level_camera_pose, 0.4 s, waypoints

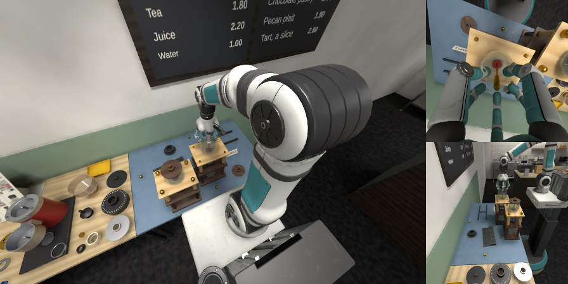R -24 563 468, 0 100 0, -98 0 21, 47, tips 0 -32 146, 30 -10 147, 18 25 147, -18 26 146, -30 -10 147. Base. Head -25 52. Camera 972, 0 79 62, 100 0 0
R494641367500600500402500521047t500500500i500500500m500500500r500500500l500500500 B500500500 E500500

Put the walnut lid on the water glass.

R494627367500600500402500520047r499500500
